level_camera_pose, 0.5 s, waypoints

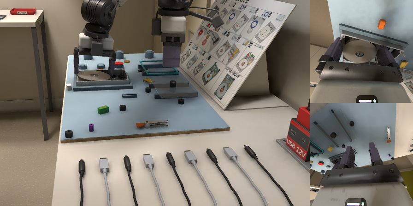R 45 211 750, 0 100 0, -2 0 -100, 41. L -173 304 934, -12 99 -3, 96 12 25, 91. Base. Camera 347, 1 40 92, 100 -3 0
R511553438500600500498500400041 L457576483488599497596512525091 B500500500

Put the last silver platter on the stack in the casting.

L457576483489599497596511524094
